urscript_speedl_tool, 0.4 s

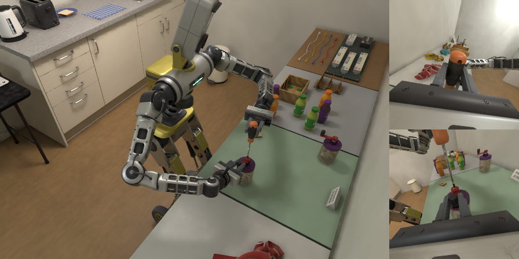R 186 918 778, 63 24 74, 76 0 -65, 20. L 225 763 818, -41 5 -91, -91 0 41, 33. Base. Camera 1079, 0 68 74, 100 0 0

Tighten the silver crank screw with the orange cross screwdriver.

speedl(in_tool([0.000, 0.000, 0.000, 0.00, 0.00, 0.00]), a=5) # right
rq_move(210) # right
speedl(in_tool([0.003, 0.000, 0.002, -0.78, -0.01, 0.05]), a=5) # left
rq_move(255) # left
set_base([0.000, 0.000, 0.000])
